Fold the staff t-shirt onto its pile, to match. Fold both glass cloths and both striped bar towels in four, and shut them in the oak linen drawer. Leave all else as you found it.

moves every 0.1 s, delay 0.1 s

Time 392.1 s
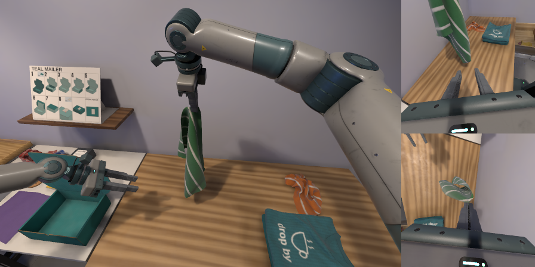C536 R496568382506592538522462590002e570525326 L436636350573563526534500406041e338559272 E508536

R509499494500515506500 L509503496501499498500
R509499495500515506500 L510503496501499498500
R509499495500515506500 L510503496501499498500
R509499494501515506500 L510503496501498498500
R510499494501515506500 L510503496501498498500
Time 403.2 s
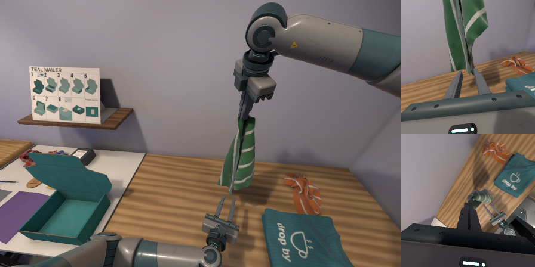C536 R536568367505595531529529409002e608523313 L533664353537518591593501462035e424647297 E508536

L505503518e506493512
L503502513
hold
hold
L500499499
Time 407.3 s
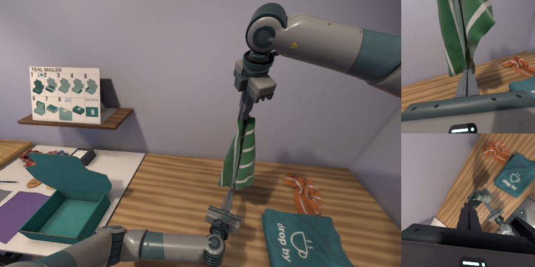C536 R536568367505595531530528409002e608523313 L535665359540519590591501459002e421644300 E508536

R499501495500497499500 L469494487501515499500
R500501495500496499500 L466493486500517499500
R501502495500496498500 L465492486500518500500
R501502495500496498500 L464492487500519500500
R501503495500496498500 L464491488500518500500
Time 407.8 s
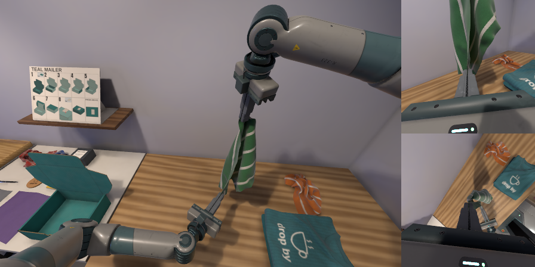C536 R537569366505595531536528411002e610524313 L521663354560519578579500439002e395632302 E508536

R501504495500496499500 L464490488500518500500
R501504495500495499500 L464490489499517501500
R502504495499494498500 L464489490499515502500
R502505494499492497500 L464487490498513503500
R502507494499492497500 L463486490498513503500
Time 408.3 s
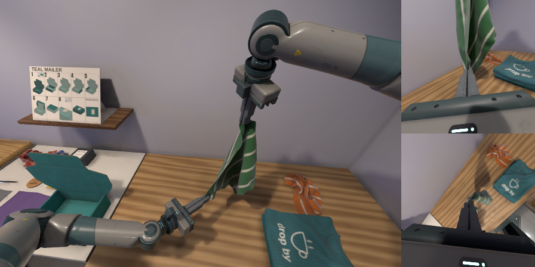C536 R537571364505595531544526414002e611525312 L505658349577520560561500421002e371615300 E508536

R502508494500492497500 L463485490498513503500
R502508494500492498500 L463483492498512503500
R502509494500491498500 L464482494498512503500
R503510495500491498500 L464481497497512504500
R503512497499490497500 L464482500497512507500
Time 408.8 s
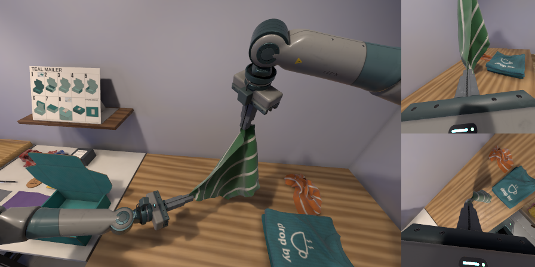C536 R538575362505595531555524420002e613528312 L488652347586526544545500411002e355599291 E508536

R504514499499489496500 L464481504496511510500
R505517500499488496500 L465479507496511512500
R506519501499487496500 L465477510496511513500
R506521502499487496500 L466476512496511514500
R506521502499487496500 L469476512496511514500
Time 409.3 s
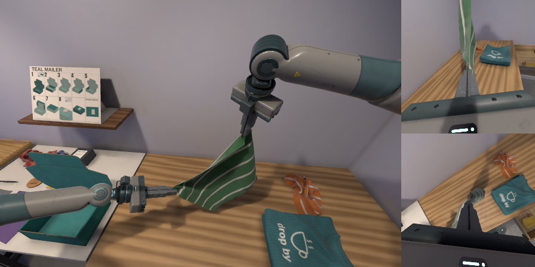C536 R540583363505595530570519431002e615533312 L472643350586542527530501404002e347582287 E508536

R506521503499487496500 L473478512496510514500
R506520503499488496500 L478479513496510514500
R505519505499489497500 L484480514498509515500
R505518506499490497500 L488481516500508516500
R505517507499490498500 L491482518501506517500e512487526
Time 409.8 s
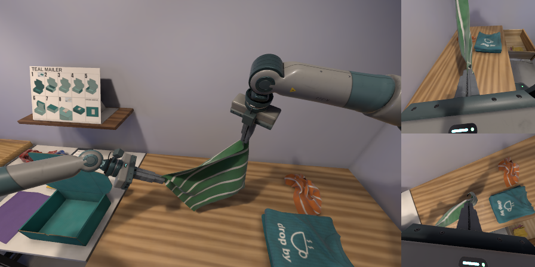C536 R542592365505595529582513445002e617538313 L461634356578561512515501401002e348574292 E508536

R506516508499490498500 L493482521501506518500e515485531
R506516510499491498500 L495482523501506518500
R506516511499491497500e499508502 L496482525502506517500
R505515512499491497500e497506503 L496484527502506517500
R505515512499491497500 L496485527502506517500
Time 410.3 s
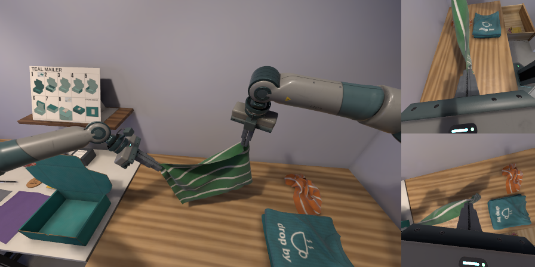C536 R544600370504596528590508457002e617542313 L458626367560579507505505400002e355568306 E508536

R504514511499491498500 L497486527502506517500
R505515511499491498500 L497487527502505517500
R505515510499491498500 L498489526502505517500
R505515510499491498500 L497490525503504518500
R504515510500492498500 L497492524505503517500
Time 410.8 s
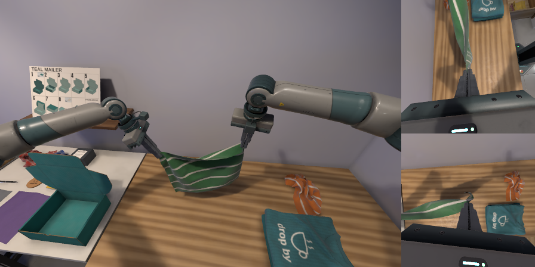C536 R545607375504596526595504470002e616546314 L456622379539592505495508400002e367562320 E508536

R504515509500493498500 L496492523508502517500
R503514508500494498500 L496493523509501516500
R502514508499494498500 L496493523510501516500
R502514508499494499500 L497495522509501515500
R502513507499494499500 L498496520508501514500
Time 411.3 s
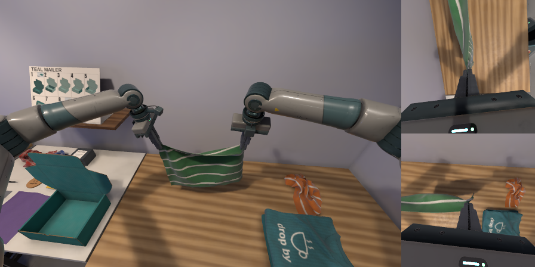C536 R546614380504597525598501480002e614550315 L454619390516598516489517402002e377557328 E508536

R502510505500495499500 L499497516506500511500
R502506503 L500498511505500508500
R501503501
R501500499500499500500 L500498501
L500498499
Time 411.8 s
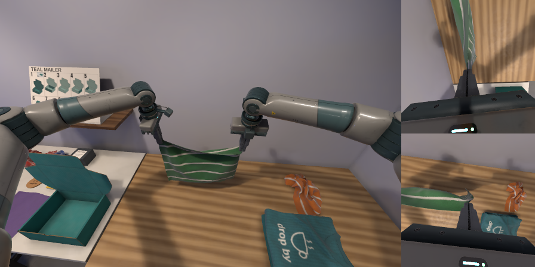C536 R547618382504597525599500485002e614552315 L453618396503597523486523404002e381555331 E508536

hold
hold
hold
hold
L501499498
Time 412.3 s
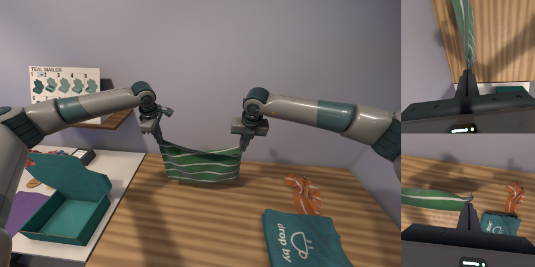C536 R547618382504597525599500486002e614552315 L453618396503597523486523404002e382555331 E508536

L502499498
hold
hold
hold
hold
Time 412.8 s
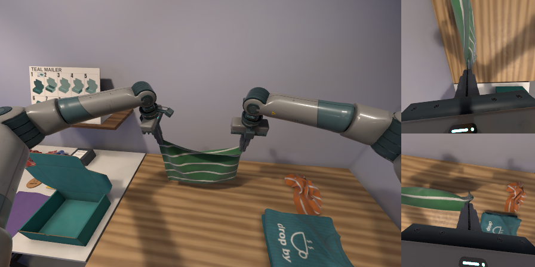C536 R547618382504597525599500486002e614552315 L454618396503597523486523404002e382555332 E508536

hold
hold
hold
hold
hold
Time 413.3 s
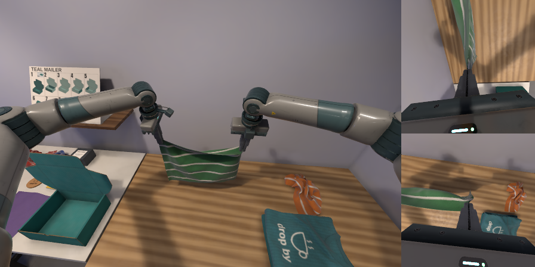C536 R547618382504597525599500486002e614552315 L454618396503597523486523404002e382555332 E508536

hold
hold
hold
hold
hold
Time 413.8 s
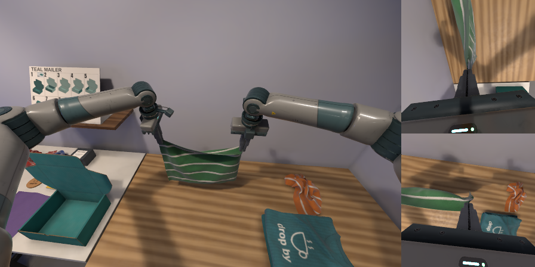C536 R547618382504597525599500486002e614552315 L454618396503597523486523404002e382555332 E508536

hold
hold
hold
hold
hold
hold
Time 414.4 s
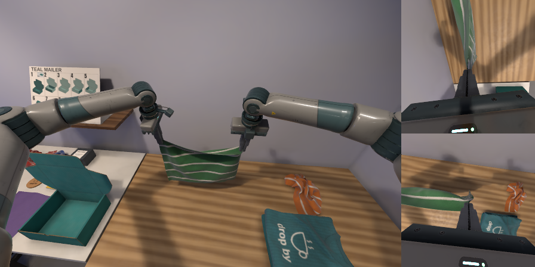C536 R547618382504597525599500486002e614552315 L454618396503597523486523404002e382555332 E508536

hold
hold
hold
hold
hold
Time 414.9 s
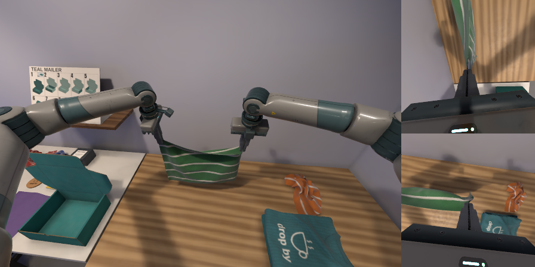C536 R547618382504597525599500486002e614552315 L454618396503597523486523404002e382555332 E508536

hold
R500500494499500500500 L500499493
R499501489497500500500 L499500488499500500500
R498502480494500501500e498501501 L497501479498500501500e495498497
R498503472491500501500 L496503472496500501500
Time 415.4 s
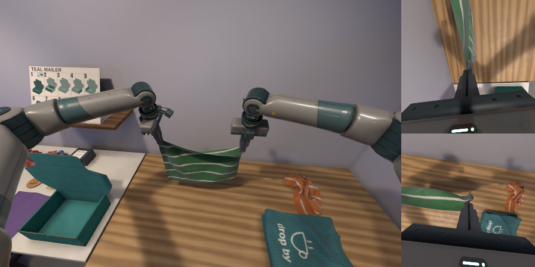C536 R547619380504597523599500485002e614552315 L453619394503597523486523404002e380555330 E508536

R498504466489500501500 L495504466495501501500
R497504462488500501500 L494504463494500501500
R497506461488500502500 L494505461494500501500
R497506461488500502500 L495505461494500500500
R497507461488500502500 L495506461494500500500
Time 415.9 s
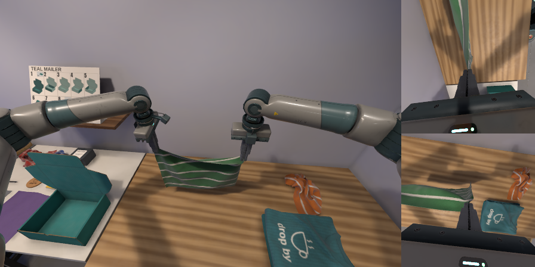C536 R545620365501600507599500485002e616553314 L451620379501599516486516402002e375555327 E508536

R497507461487500502500 L495506461494500501500
R496507461487500501500 L494507461494500501500e491500493
R496507461488500501500 L494506461494500501500
R496507461488500501500 L495506461493500501500
R497508461488500502500 L495507461493500501500
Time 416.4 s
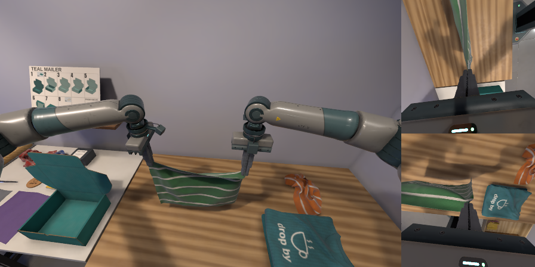C536 R543624349499599489599499485002e617557313 L448624363500600507486507401002e369556322 E508536

R497508462488500502500 L495507461492501501500
R497508462488500502500 L495507462492501501500
R497509461488500502500 L495508462492500501500
R496508461488500502500 L495508461492500501500
R496509461488499502500 L495508461492500501500
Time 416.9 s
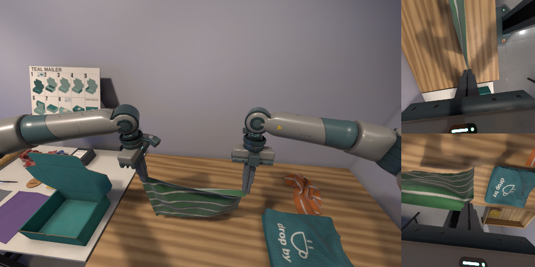C536 R541628332496596471599500485002e619562312 L445628346499600496485496401002e366558319 E508536

R496509462488499501500 L495508462492500501500
R497509463488500501500 L495508464492500501500
R497508466489500501500e501511498 L496508466493500501500e497503497
R498506474491500501500 L497506473494500501500
R499504481494500501500 L498504481496500501500
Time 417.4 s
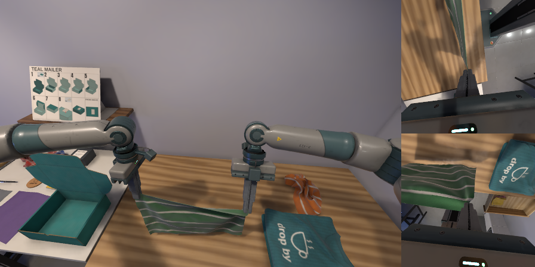C536 R539632317494589455599499485002e620568311 L442632331497599485485485402002e363560316 E508536

R499502489 L499501488
R500501494 L500500494
L501499498499500500500
L501499499
hold
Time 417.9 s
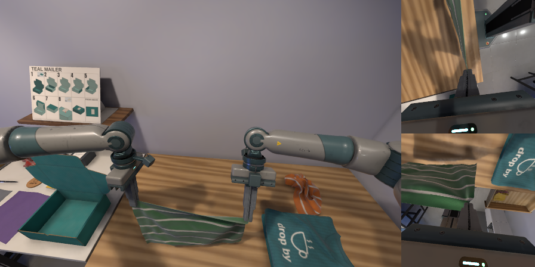C536 R538633313493587451599500485002e620569311 L442632327497598482486482403002e363560316 E508536

hold
hold
hold
R500499499
hold
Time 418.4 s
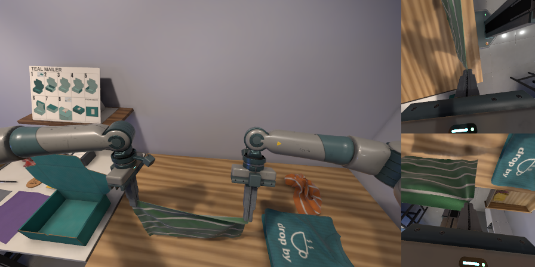C536 R538633313493587451599500485002e620569311 L442632327497598482486482403002e363560316 E508536

hold
hold
R501500499 E502511
E504533
E507556
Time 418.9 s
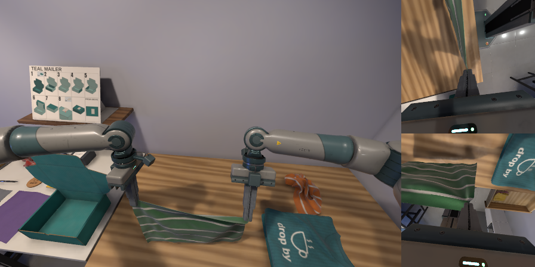C537 R538633313493587451599500485002e620568311 L442632328497598482485482403002e363560316 E508537

E508563
E506549
hold
hold
hold
